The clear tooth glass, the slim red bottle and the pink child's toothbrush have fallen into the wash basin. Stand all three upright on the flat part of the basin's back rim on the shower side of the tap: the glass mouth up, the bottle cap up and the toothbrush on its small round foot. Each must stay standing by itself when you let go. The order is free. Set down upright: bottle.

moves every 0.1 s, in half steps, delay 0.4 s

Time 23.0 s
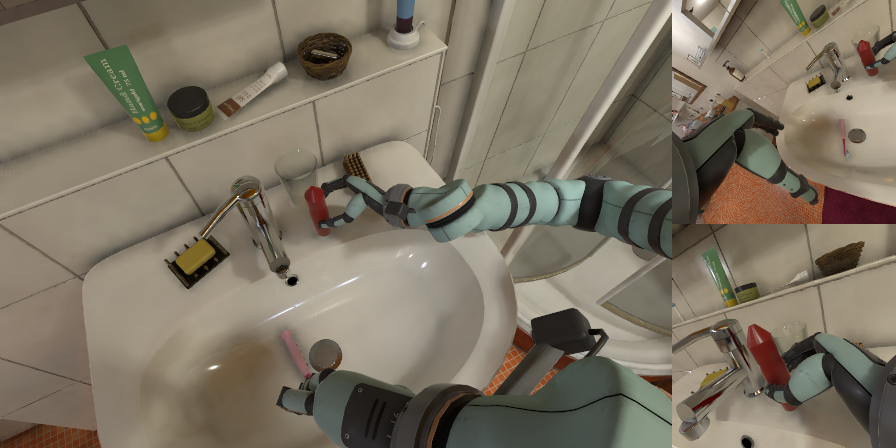C558 R481628334413544476472496596025t512521604i518558605m503559605e593637340 L495584256500600500594500467080t513510603i518411604m503410605e518521175

hold
hold
hold
R501504499
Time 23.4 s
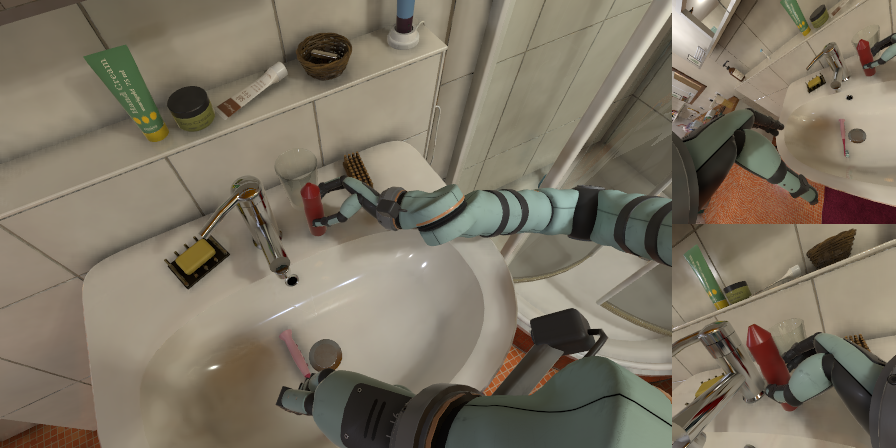C558 R479629336411541478476500597025t512521604i518558605m503559605e591639337 L495584256500600500594500467080t513510603i518411604m503410605e518521175

R503512497499500501500
R503512497
R501508499t502512497i500492498m500496499
R501506499t501504500i500497500m500499500
Rt500499500i500501500m500501500
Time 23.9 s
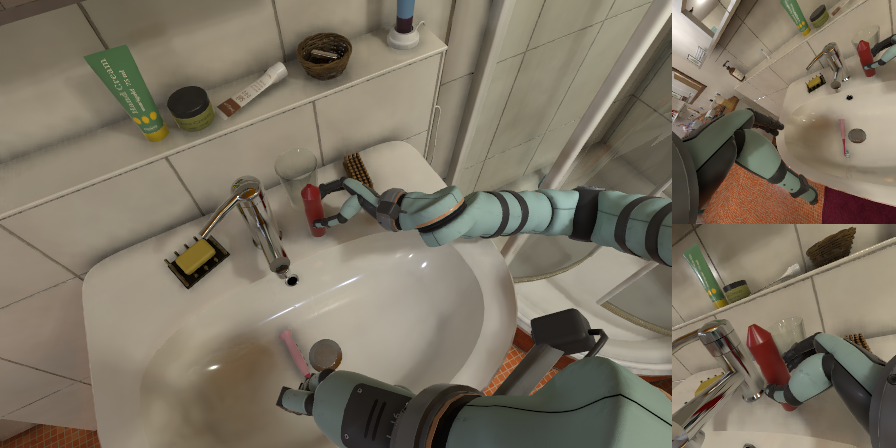C558 R479630336411541478476500597025t512521604i518558605m503559605e591640336 L495584256500600500594500467080t513510603i518411604m503410605e518521175

Rt499499500i500501500m500501500
Rt499498500i500502500m500502500
R500498497t499498500i500502500m500503500
Rt500494500i500506500m500506500
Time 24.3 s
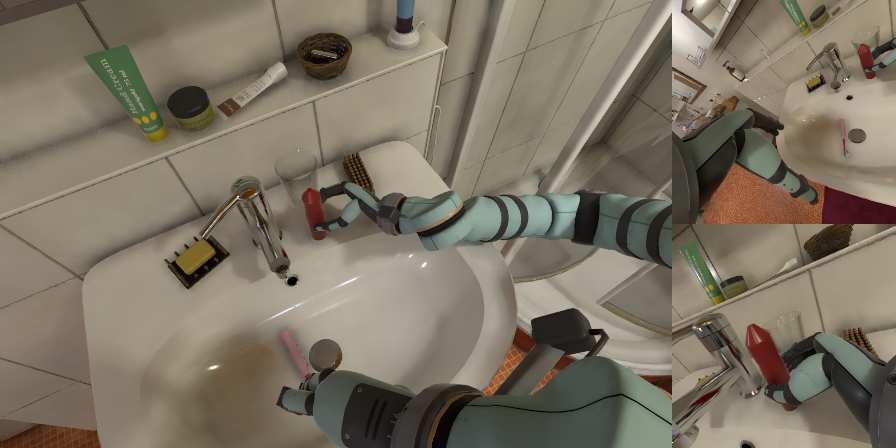C558 R479633336411540478476500597026t513520604i518559605m503559605e592641336 L495584256500600500594500467080t513510603i518411604m503410605e518521175

Rt500494500i500506500
Rm500504500
hold
R504496499i500501500
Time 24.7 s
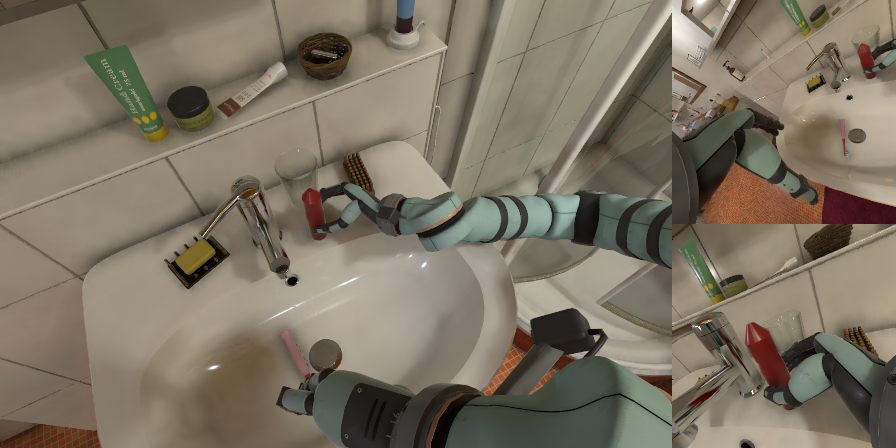C558 R479633336411540478476500597032t512517604i518561605m503562605e592641335 L495584256500600500594500467080t513510603i518411604m503410605e518521175

R516488502
R530478505
R544472508504496499500e533482526
R551470510510492496500e544470538
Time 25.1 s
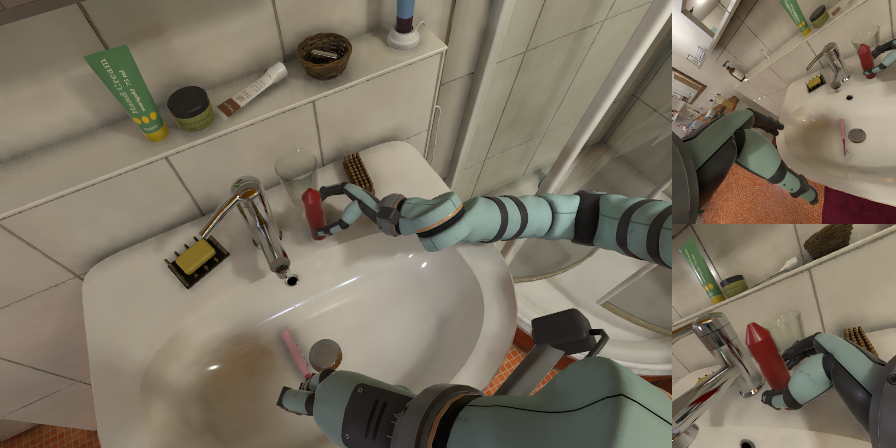C558 R479633336411540478476500597042t512512604i518566605m503567605e592641335 L495584256500600500594500467080t513510603i518411604m503410605e518521175

R548472507516486493500e546458542
R541476502523480492500t500503500i500497500m500498500
R533482494526476489500i500498500m500499500
R527486488527476488500t501509499i500495500m500498500
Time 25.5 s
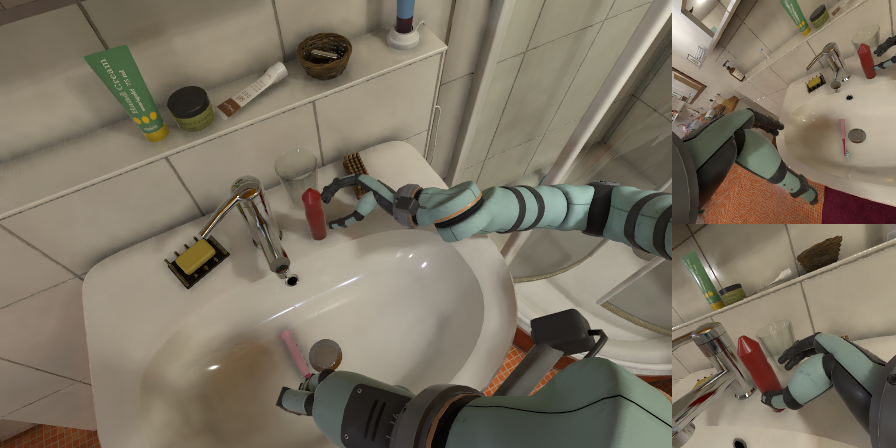C558 R486629337412541477474498597042t512512604i518567605m503567605e597639338 L495584256500600500594500467080t513510603i518411604m503410605e518521175

R519490482527476488500t500501500i500499500m500500501
R513494476526476489500t500506499i500495499m500497499
R509496472527476491500t500498500i500501500m500498500
R505498468526474489500i500501500
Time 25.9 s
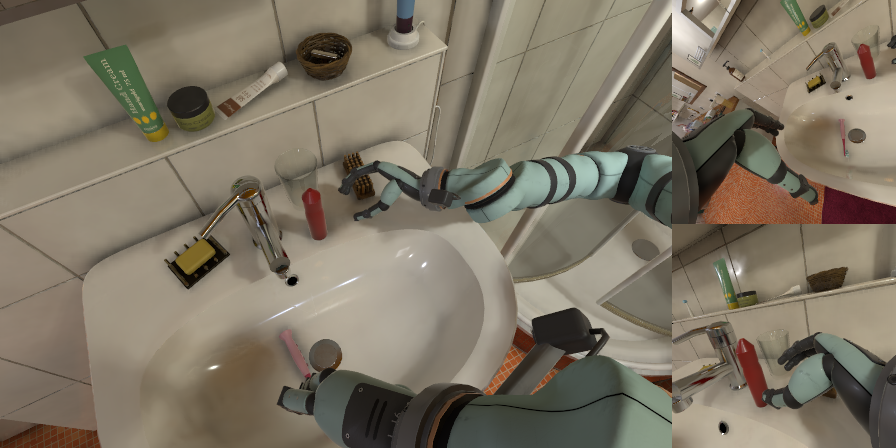C558 R495625337419552472459485590038t513514604i518565605m503566605e607629347 L495584257500600500594500467080t513510603i518411604m503410605e518521175

R499502462526476489500
R494506459526476489500e476470512
R490508455527476488500e466472511
R486510453527476488500
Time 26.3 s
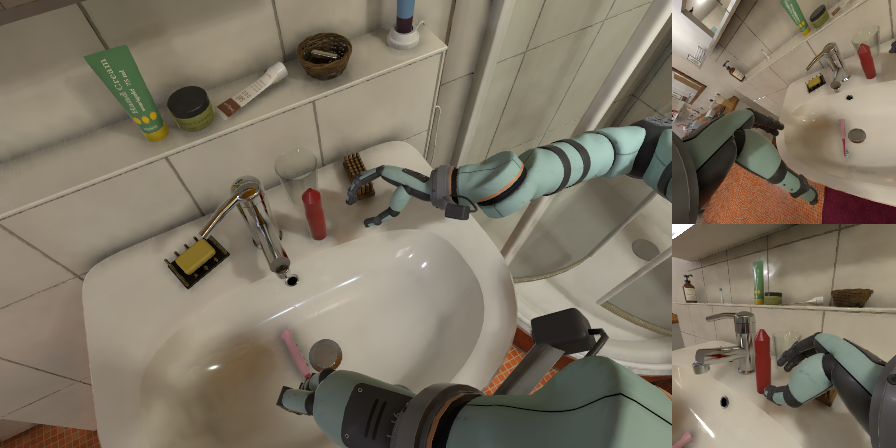C558 R497625332429564471442471577032t513518604i518562605m503564605e610620353 L495584256500600500594500467080t513510603i518411604m503410605e518521175

R483512450526476489500
R481514449526476489500
R479516449526476489500
R476518446526474489500
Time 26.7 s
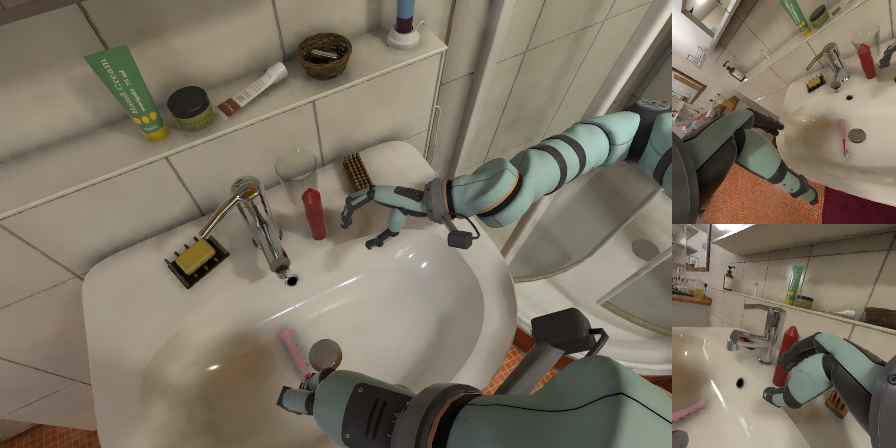C558 R496628323440576473427463558035t513516604i518563605m503564605e606613355 L495584256500600500594500467080t513510603i518411604m503410605e518521175

R473520446526474489500
R471522447526476489500
R471522447526476489500
R471522447526476489500
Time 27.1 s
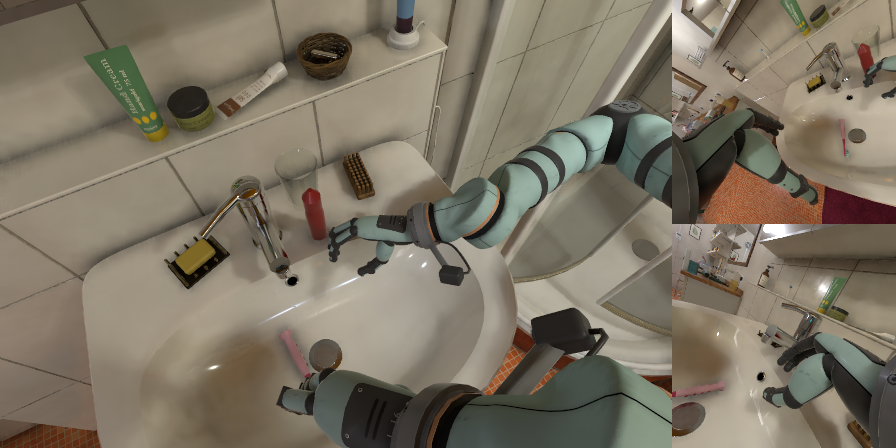C558 R491633313451585479415460536035t513516604i518563605m503564605e595613355 L495584256500600500594500467080t513510603i518411604m503410605e518521175

R471524450527476491500
R471524453527478491500
R473524454526478489500e441490473
R474526458526476489500
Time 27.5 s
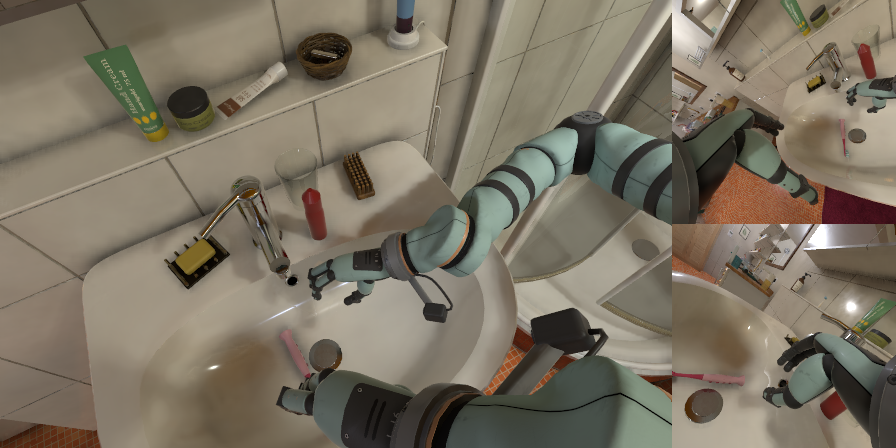C558 R485639302462592489408463511035t513516604i518563605m503564605e582613351 L495584256500600500594500467080t513510603i518411604m503410605e518521175

R475526463526476489500
R475526465526476489500
R478524471526476489500
R482524476526476489500
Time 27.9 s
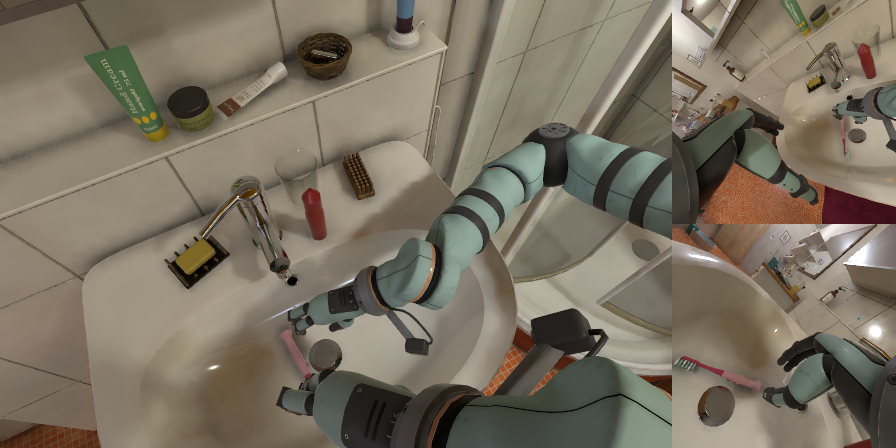C558 R478645292470595502405471488035t513516604i518563605m503564605e569613346 L495584256500600500594500467080t513510603i518411604m503410605e518521175

R485524481527476491500
R486522488527478491500
R490516493521482491500
R497512497516486493500
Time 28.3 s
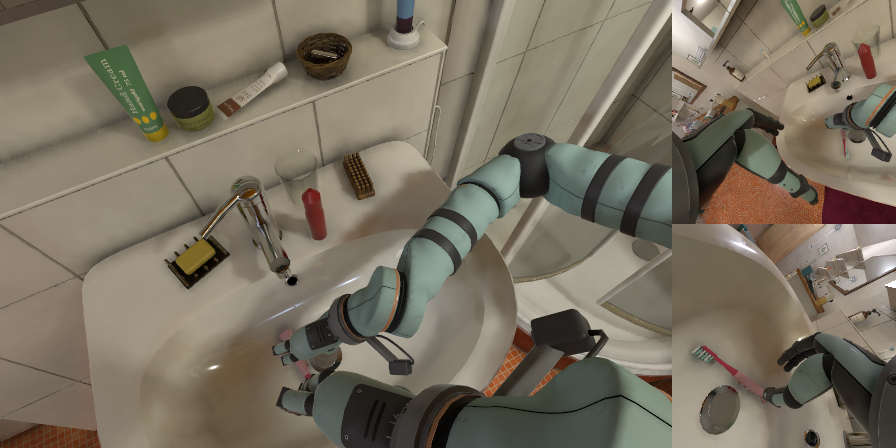C558 R473652286477596517407484466035t513516604i518563605m503564605e559611339 L495584256500600500594500467080t513510603i518411604m503410605e518521175

R500504500509492497500
hold
hold
R501498499500500500500
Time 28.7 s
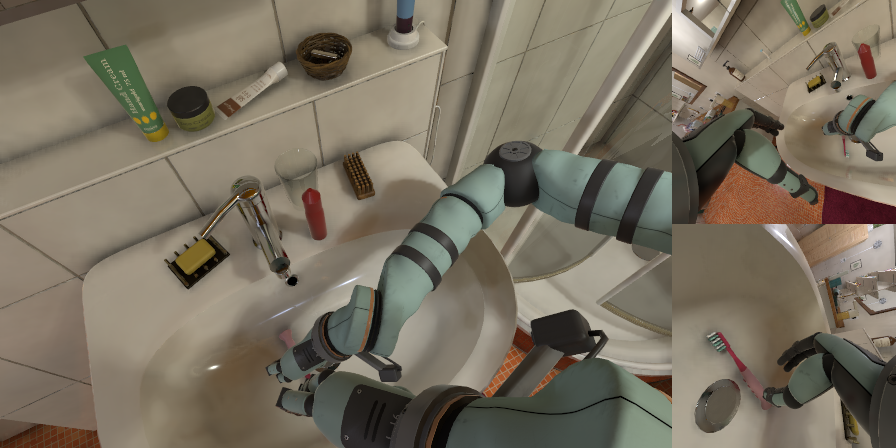C558 R470657284480593530413498450035t513516604i518563605m503564605e552608334 L495584256500600500594500467080t513510603i518411604m503410605e518521175

hold
R500506503
R497522508499502499500
R494536511
R494542514
